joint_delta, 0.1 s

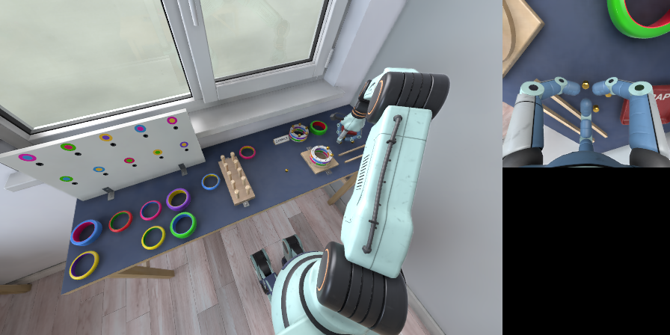R joints 47 47 68 10 58 17, 403 -458 26, 0 2 -100, 35 -94 -1, 21, tips 0 -18 133, 16 9 133, -16 9 132. Torso joints 183. Base. Camera 43 183 640, 51 -22 -83, -39 -92 0

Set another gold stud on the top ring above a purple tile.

R498508503501489500501t500500500i500500500m500500500 B500500500
